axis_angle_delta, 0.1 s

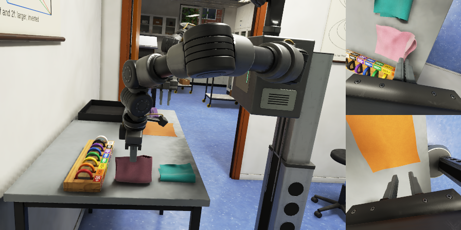R 444 -279 173, 0 0 -100, -100 -9 0, 27. L 514 291 106, 4 -29 -96, -9 95 -30, 2. Base. Camera 406 1113 464, -1 -97 -25, -100 -1 9

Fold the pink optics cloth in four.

right position: 0.0 0.0 0.0
left position: 0.1 -1.3 0.2; rotation: 0.99 0.10 -0.08 6.3; gripper: 0.0
